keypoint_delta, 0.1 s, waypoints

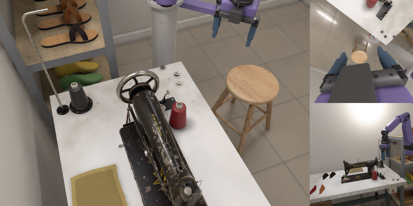R 230 544 691, 0 100 0, -91 0 42, 94. Camera 851, -1 78 62, 100 1 0

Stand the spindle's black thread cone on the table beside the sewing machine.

hold
